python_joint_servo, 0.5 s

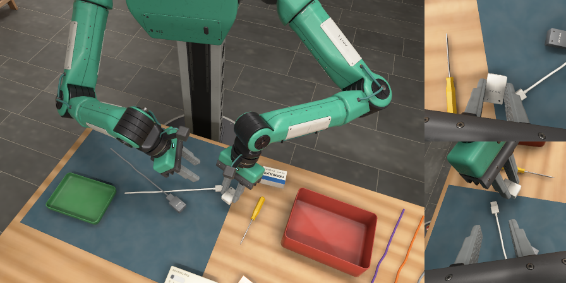R joints 44 7 -48 97 -116 89 -36, 532 113 108, -8 60 -80, 99 15 1, 41. L joints 43 49 -54 116 -126 82 -155, 555 215 51, 30 -17 -94, -51 -86 0, 27. Torso joints 689. Camera 983 244 850, -59 -11 -80, -18 98 0
right.servo_j([0.772, 0.130, -0.832, 1.688, -2.026, 1.546, -0.621])
right.gripper.move(0.041)
left.servo_j([0.746, 0.850, -0.938, 2.031, -2.205, 1.428, -2.712])
left.gripper.move(0.027)
torso.move(0.689)

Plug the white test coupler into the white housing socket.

right.servo_j([0.798, 0.057, -0.953, 1.552, -2.092, 1.533, -0.672])
left.servo_j([0.649, 0.980, -0.988, 2.277, -2.189, 1.359, -2.821])
left.gripper.move(0.000)
